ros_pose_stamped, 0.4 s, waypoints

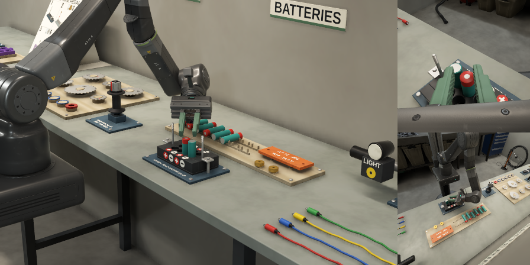R 478 -134 101, -63 -67 -40, -72 69 -2, 25. Camera -532 -1463 693, 58 74 -34, 79 -62 1
pose: {position: {x: 0.4780, y: -0.1341, z: 0.1011}, orientation: {x: 0.323, y: -0.772, z: 0.223, w: 0.499}}
gripper: {position: 0.0248}

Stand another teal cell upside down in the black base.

pose: {position: {x: 0.5252, y: -0.1228, z: 0.1110}, orientation: {x: 0.236, y: -0.909, z: 0.162, w: 0.304}}
gripper: {position: 0.0298}
